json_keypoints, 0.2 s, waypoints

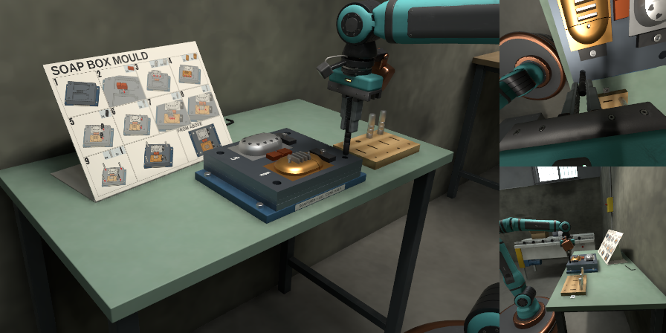R 471 27 963, 0 0 -100, 100 -9 0, 13. Camera -72 929 1332, 62 -66 -42, -72 -69 3
{"arm": {"points": [470.7, 27.9, 1083.3, 454.5, 29.0, 963.3, 487.3, 25.9, 963.4]}}

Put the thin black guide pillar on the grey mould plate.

{"arm": {"points": [471.1, 27.4, 1079.3, 460.9, 28.4, 959.4, 480.8, 26.4, 959.3]}}
